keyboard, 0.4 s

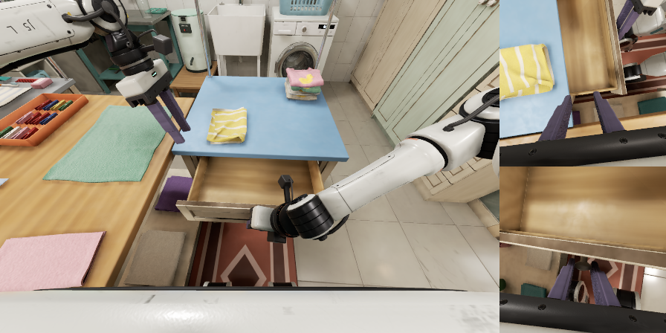R 19 519 171, -33 92 24, 94 35 -5, 32. L -191 312 363, 24 97 -8, -5 -7 -100, 44. Base. Head 0 52. Camera 1229, 0 79 61, 100 0 0

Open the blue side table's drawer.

R> s9 k1 x32
